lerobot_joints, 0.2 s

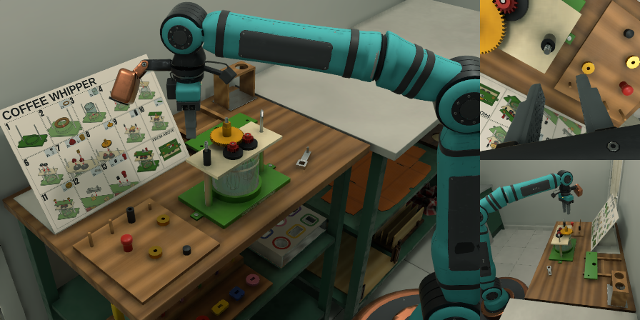R joints -45 5 79 0 95 -11, 514 457 238, 0 0 -100, -84 55 0, 34. Base. Camera -349 951 847, 66 -48 -58, -58 -81 0
{"j1.pos": -45.3, "j2.pos": 5.2, "j3.pos": 79.5, "j4.pos": 0.0, "j5.pos": 95.1, "j6.pos": -11.4, "grip.pos": 31, "forward.pos": 0.0, "left.pos": 0.0, "turn_left.pos": 0.0}

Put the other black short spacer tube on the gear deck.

{"j1.pos": -47.2, "j2.pos": 9.4, "j3.pos": 79.7, "j4.pos": 0.0, "j5.pos": 90.8, "j6.pos": -9.4, "grip.pos": 31, "forward.pos": 0.0, "left.pos": 0.0, "turn_left.pos": 0.0}
